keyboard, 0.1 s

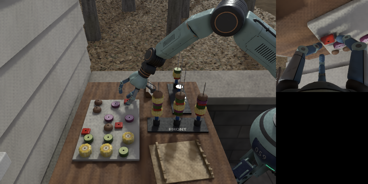R -62 621 862, -53 85 1, -67 -41 -61, 47, tips 0 -8 146, 43 25 147, -33 19 147. Base. Camera 656, -1 57 82, 100 1 0

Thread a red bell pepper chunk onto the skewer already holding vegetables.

> d1 f1 s1
